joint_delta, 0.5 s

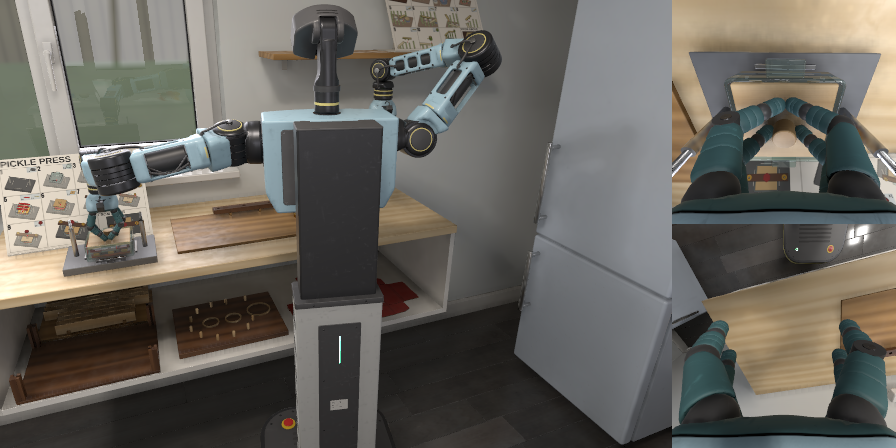R joints -7 136 28 126 -43 76 134, 348 -218 317, 0 0 -100, 0 100 0, 112, tips 19 -66 131, 19 66 131, -19 66 131, -19 -66 131. L joints 106 116 -113 95 -98 83 83, 253 621 86, 0 0 -100, -22 98 0, 0, tips 18 9 128, 19 -6 127, -19 -19 131, -19 20 131. Torso joints 750. Base. Camera -1122 173 656, 91 -15 -38, -16 -99 1

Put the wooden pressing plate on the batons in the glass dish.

Rr500500500 L498501493500500489500503t500504501i500496502m500509497r500491497 B500500500
